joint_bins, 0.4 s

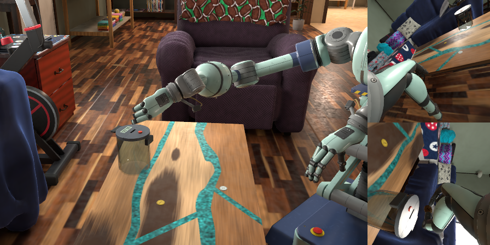R joints 51 52 -39 79 19 -52 -16, 706 -547 611, 32 -76 -57, 93 37 3, 10, tips 17 29 107, 18 63 108, 7 45 64, -11 42 58. L joints 50 19 -62 125 24 -100 57, 448 -19 561, 5 -3 -100, -94 33 -6, 96, tips 15 12 123, 21 -106 124, 4 -106 125, -13 -107 122. Torso joints 25. Camera 1318 357 1083, -61 -68 -41, -74 67 1

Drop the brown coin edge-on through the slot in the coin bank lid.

128 134 126 124 126 143 115 0 128 128 128 128 128 128 128 128 128 128 128 128 128 128 128 128 128 128 128 255 128 128 128 128 128 128 128 128 128 128 128 128 128
